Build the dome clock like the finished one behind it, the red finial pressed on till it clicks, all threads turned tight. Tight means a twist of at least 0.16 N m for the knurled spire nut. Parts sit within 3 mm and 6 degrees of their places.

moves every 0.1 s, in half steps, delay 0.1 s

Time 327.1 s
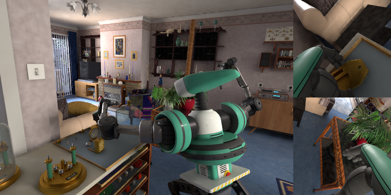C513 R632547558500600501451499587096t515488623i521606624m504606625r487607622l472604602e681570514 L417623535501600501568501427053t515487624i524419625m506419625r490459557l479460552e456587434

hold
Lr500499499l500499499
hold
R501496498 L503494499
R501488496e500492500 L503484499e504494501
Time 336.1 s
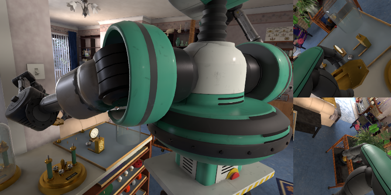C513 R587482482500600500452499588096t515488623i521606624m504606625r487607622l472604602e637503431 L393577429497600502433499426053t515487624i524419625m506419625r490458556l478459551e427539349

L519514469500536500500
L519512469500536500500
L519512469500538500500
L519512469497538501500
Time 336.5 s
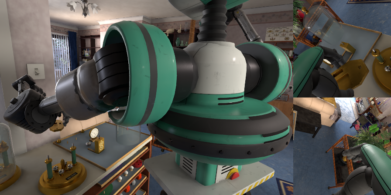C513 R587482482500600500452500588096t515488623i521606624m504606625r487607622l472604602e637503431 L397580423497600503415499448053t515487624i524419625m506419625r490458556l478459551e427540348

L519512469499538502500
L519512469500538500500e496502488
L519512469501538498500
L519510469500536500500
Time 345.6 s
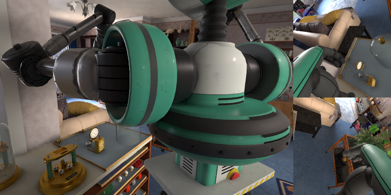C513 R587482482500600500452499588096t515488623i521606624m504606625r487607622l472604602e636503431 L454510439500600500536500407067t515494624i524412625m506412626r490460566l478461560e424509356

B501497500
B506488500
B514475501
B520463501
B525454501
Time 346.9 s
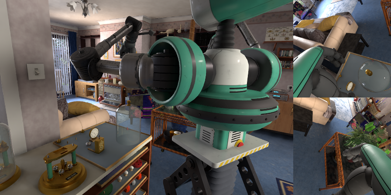C513 R610483521499600500451500587096t515488623i521606624m504606625r487607622l472604602e660503469 L478510478500600500537500407067t515494624i524412625m506412626r490460566l479461560e448509392

hold
hold
hold
hold
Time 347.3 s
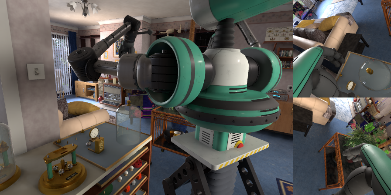C513 R608482518500600501451499587096t515488623i521606624m504606625r487607622l472604602e659503469 L476510475501600501537500407067t515494624i524412625m506412626r490460566l478461560e448509392

hold
hold
hold
hold
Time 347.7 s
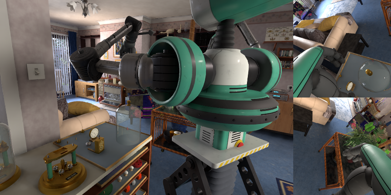C513 R610483520500600500451500587096t515488623i521606624m504606625r487607622l472604602e660503469 L477510476500600500537500407067t515494624i524412625m506412626r490460566l478461560e448509392

R500502500 L500502500
R501512503e497514503 L501512503e502522507
R501526503e495530507 L501526503e503542514
R499538502e492544510 L499538502e504558517
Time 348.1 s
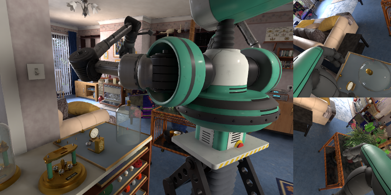C513 R609483519499600501451499587096t515488623i521606624m504606625r487607622l472604602e660504469 L477511476500600501537500407067t515494624i524412625m506412626r490460566l478461560e448510392

R497542501e498544506 L497542501e503558514
R497546501e504544501 L500548500e500558511
R500544500e501544503 L501546498498500499500e500556511
R500538500e498540506 L500538500e499548513
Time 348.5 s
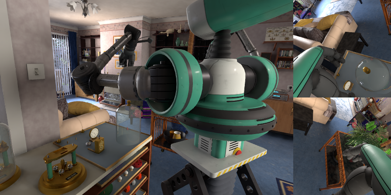C513 R609493520500600500451500587096t515488623i521606624m504606625r487607622l472604602e660514470 L476521476500600500537500407067t515494624i524412625m506412626r490460566l478461560e448523395

R500536500498500499500e495540507 L499536502e499546513
R500540500e494544509 L500540500e497550512
R500540500e496546509 L500540500e497552512
R500540500e498546506 L500542500e499554514
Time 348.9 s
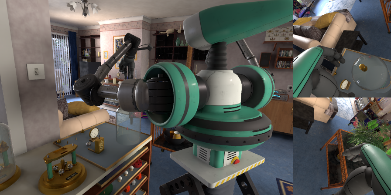C513 R609502520500600500451500587096t515488623i521606624m504606625r487607622l472604602e659523471 L476530476501600500537499407067t515494624i524412625m506412626r490460566l479461560e448534398

R500540500e498544506 L500540500e499552514
R500540500e500542504 L500540500e497550514
R500542500e501542503 L500540500e497552514
R500542500e504542501 L500542500e498554516
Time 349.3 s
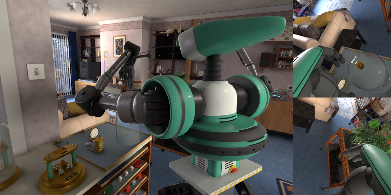C513 R609512520500600500451500587096t515488623i521606624m504606625r487607622l472604602e659533472 L476540477501600500537499407067t515494624i524412625m506412626r490460566l479461560e448546401

R501542498e504542501 L500542500e498554516
R501540498e501542503 L501540498e498554516
R501536498e501540503 L501536498e499550519
R501530496e497538507 L501530498e497544518
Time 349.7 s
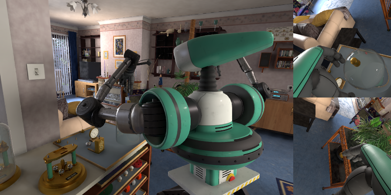C513 R609521520500600500451500587096t515488623i521606624m504606625r487607622l472604602e659542472 L476549476501600500537499407067t515494624i524412625m506412626r490460566l478461560e447558404

R501520496502500501500e490536513 L501520498e495532517
R501508496 L501506496
L501498496502500501500
hold
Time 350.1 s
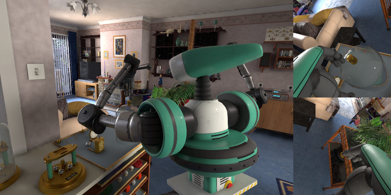C513 R609526520500600500451499587096t515488623i521606624m504606625r487607622l472604602e658549474 L476554476501600500537500407067t515494624i524412625m506412626r490460566l478461560e446565408

hold
hold
L473518502498490499500t500499500i499502500m500501500e484494475
L446532500500480500500t500493500i499507500m500507500e469486447
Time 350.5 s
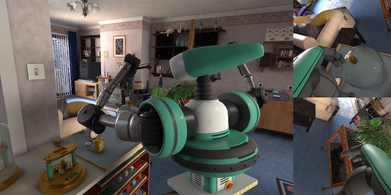C513 R609525519500600501451499587096t515488623i521606624m504606625r487607622l472604602e658549474 L477553476500600501537501407067t515494624i524412625m506412626r490460566l478461560e446564407

L427546495500472500500t500488500i500512500m500512500e464484428
L419558492500468500500t500488500i500512500m500512499e468482423
L417564493500466500500t500489500i500511500m500511499e475490428
L416568495500466500500t500492500i500505500m500505500e484508447
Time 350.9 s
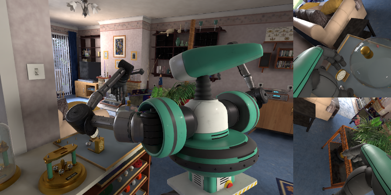C513 R609525519500600501451499587096t515488623i521606624m504606625r487607622l472604602e658549474 L462562475500600500554500416045t515484624i524424625m506423626r490460566l479461560e439561393

L417568498500466500500t500498500i500504500m500504500
L415566497502466501500t500501500i500501500m501500500
L413562496502466501500t500496499i500504499m500503499
L415562497499466502500t500498500i500501500m500501500
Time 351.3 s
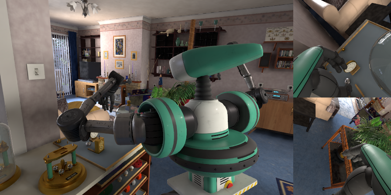C513 R609526520500600500451499587096t515488623i521606624m504606625r487607622l472604602e658549474 L444577474501600501574500433033t515478624i524430625m506429625r490460566l479461560e437564383

L415562497499464502500t500495500i500502500m500502500
L413560498500464500500t501490498i499505499m500505499r500500498l500500498
L410556499500466500500t500501500i500499500m500500501r499500500l501500500
L410554499499466502500m500498501e502508505
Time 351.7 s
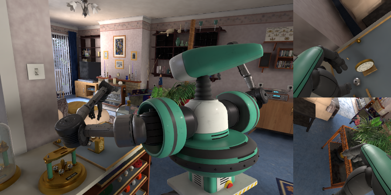C513 R609525519500600500451499587096t515488623i521606624m504606625r487607622l472604602e658549474 L425590473501600500589499454024t515472624i523434625m507432625r490460565l478461559e437568381

L408552499499464502500r500500501l500500501
L408550500501464503500m500499500
L408548500501464503500
L408548500499464502500
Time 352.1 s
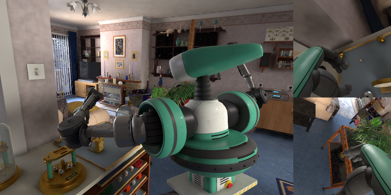C513 R609526519500600501451499587096t515488623i521606624m504606625r487607622l472604602e658549474 L405602473501600500598499480030t515475624i524431625m507431626r490460566l479461559e438570384

L405546502500466500500
L406542504502466501500
L417536504501468503500
L429534505501472503500
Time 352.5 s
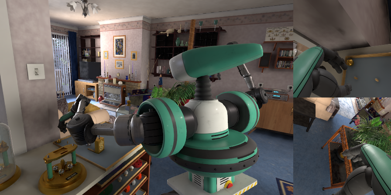C513 R609526519500600501451499587096t515488623i521606624m504606625r487607622l472604602e658549474 L384612473501600500600499506030t515476624i524431625m507431626r490460566l478461560e442571395

L447528505501480503500
L466520504501486503500
L477514504501490503500
L487510501499494502500e549468566
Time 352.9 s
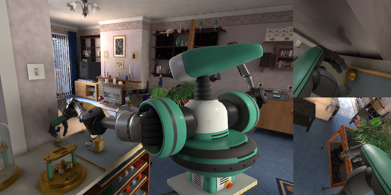C513 R609526520500600500451499587096t515488623i521606624m504606625r487607622l472604602e658549474 L371618473501600501597499522030t515476624i524431625m507431626r490460566l478461560e449568411

Le532480540
hold
hold
hold
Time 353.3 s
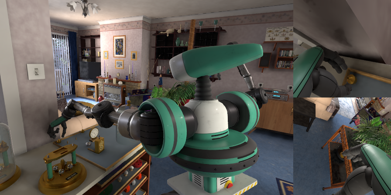C513 R609526520500600500451500587096t515488623i521606624m504606625r487607622l472604602e658549474 L369620473500600500597500525030t515476624i524431625m507431626r490460566l478461560e455564420

hold
hold
L503498503
hold
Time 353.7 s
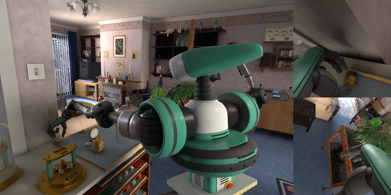C513 R609526520500600500451499587096t515488623i521606624m504606625r487607622l472604602e658549474 L369620473500600500597500525030t515476624i524431625m507431626r490460566l478461560e455564420

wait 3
R500500500
R500502500 L500498500
R500504500 L497498501e493508491
R500506500 Le482516480
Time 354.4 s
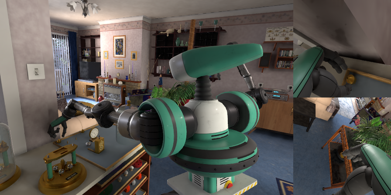C513 R609526520500600500451499587096t515488623i521606624m504606625r487607622l472604602e658549474 L370619474500600501597500525030t515476624i524431625m507431626r490460566l478461560e455564420

R500506500
R498506499 Le484516481
R501508498
R501510498e503508497 Le481520482
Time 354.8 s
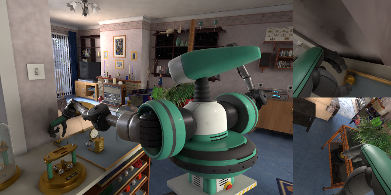C513 R609528520500600500451500587096t515488623i521606624m504606625r487607622l472604602e658551475 L369620474500600500597500525030t515476624i524431625m507431626r490460566l478461560e452567417

R500508500e503508497
R502512501e499512502
R500510500e499510502
R501510498e500510500 Le489514489
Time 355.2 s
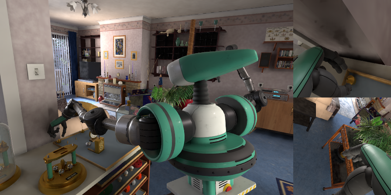C513 R609530520500600500451499587096t515488623i521606624m504606625r487607622l472604602e658553474 L369620474500600500597500525030t515476624i524431625m507431626r490460566l478461560e449570413

R501510498e499508502
R500510500e499510502
R500508500e499508502
R501508498e500508500 Le492512493
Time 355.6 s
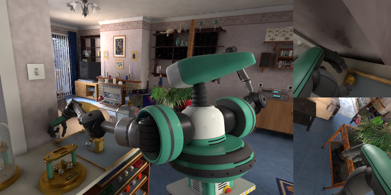C513 R609532520500600500451499587096t515488623i521606624m504606625r487607622l472604602e659556475 L369620474500600500597500525030t515476624i524431625m507431626r490460566l478461560e447573412

R501508498e500508500
R500506500e499506502
R500504500e500504500 L500498500
hold
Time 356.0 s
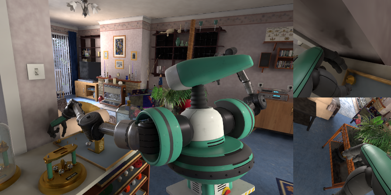C513 R609534520500600500451500587096t515488623i521606624m504606625r487607622l472604602e659557475 L369619474500600500597500525030t515476624i524431625m507431626r490460566l478461560e445575411

hold
L500500500
hold
hold
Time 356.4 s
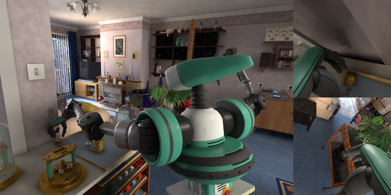C513 R609534519500600501451499587096t515488623i521606624m504606625r487607622l472604602e659558475 L369620474500600500597500525030t515476624i524431625m507431626r490460566l478461560e445575411

hold
L501512496502500501500
L502526494
L502528494
L501522498
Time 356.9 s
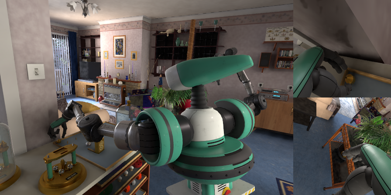C513 R609534520500600500451499587096t515488623i521606624m504606625r487607622l472604602e659558475 L370622473499600501597500525030t515476624i524431625m507431626r490460566l478461560e444577409

L500516500
L502512501
L508506501
L516502502
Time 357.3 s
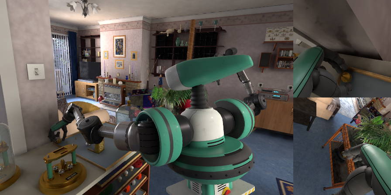C513 R609534520500600500451499587096t515488623i521606624m504606625r487607622l472604602e659558475 L370626473500600501597500525030t515476624i524431625m507431626r490460566l478461560e445579409

L520502504
L522504504
L523504507
L519502505
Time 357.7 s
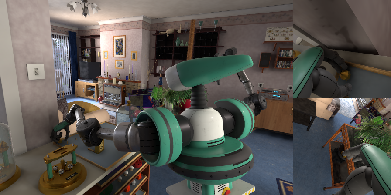C513 R609534519500600501451499587096t515488623i521606624m504606625r487607622l472604602e659558475 L374627474499600501597500525031t515476624i524430625m507430626r490460566l478461560e444581406

L508504501
L496508499
L494506498
hold
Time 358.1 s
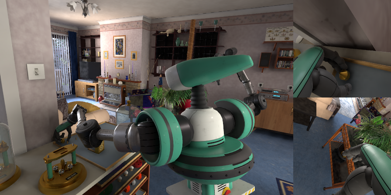C513 R609534519500600500451499587096t515488623i521606624m504606625r487607622l472604602e659558475 L376628475500600501597500525030t515476624i524431625m507430626r490460566l478461560e444582406

hold
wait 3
L499500497
hold
hold
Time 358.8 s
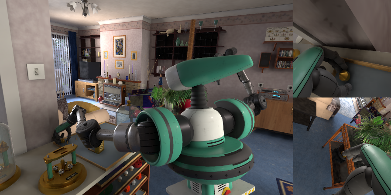C513 R609534520500600500451499587096t515488623i521606624m504606625r487607622l472604602e659558475 L375628474500600501597500525030t515476624i524431625m507431625r490460566l478461560e444582406

hold
L496500499t500495500i500504500m500505500
L494500498
Lt500495500i500504500m500505500
L498502499t500496500i500505500m500506500
